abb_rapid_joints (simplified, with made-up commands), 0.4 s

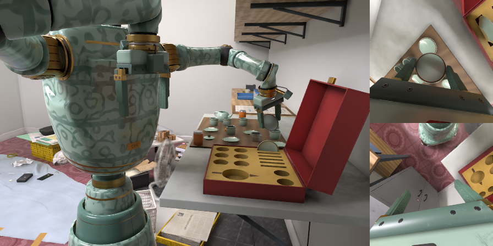R joints 111 43 -82 124 -116 121 -139, 383 -155 260, 0 0 -100, 0 100 0, 110. L joints 119 77 -121 111 107 -106 -137, 429 481 123, 1 33 -94, -43 -85 -30, 74. Torso joints 288. Base. Camera 823 -562 362, -61 76 -23, 78 63 1
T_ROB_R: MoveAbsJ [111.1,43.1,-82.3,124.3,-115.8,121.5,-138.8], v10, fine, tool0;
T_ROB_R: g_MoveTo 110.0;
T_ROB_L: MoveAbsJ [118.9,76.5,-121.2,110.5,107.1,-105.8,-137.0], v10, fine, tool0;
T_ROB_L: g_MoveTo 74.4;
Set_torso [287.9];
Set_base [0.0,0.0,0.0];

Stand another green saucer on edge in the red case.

T_ROB_R: MoveAbsJ [111.1,43.2,-82.2,124.4,-115.8,121.5,-138.8], v10, fine, tool0;
T_ROB_L: MoveAbsJ [117.2,48.2,-123.0,95.7,128.8,-117.6,-139.6], v300, fine, tool0;
T_ROB_L: g_MoveTo 63.4;
Set_base [0.1,-0.1,0.0];
